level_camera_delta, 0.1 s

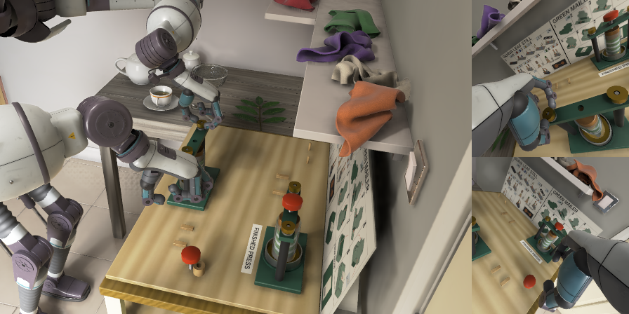R -89 611 672, 2 100 1, 99 -2 13, 29, tips 24 24 134, 25 92 135, 8 54 93. L -62 652 1057, 2 100 2, -100 2 -5, 5, tips 10 -40 134, 40 -74 135, 9 -56 87. Base. Camera 841, 3 58 81, 100 -6 0

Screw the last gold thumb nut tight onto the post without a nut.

R500500500t500500500i500500500m500500500 L501501501500500500504t498503499i502496500m500500499 B500500500
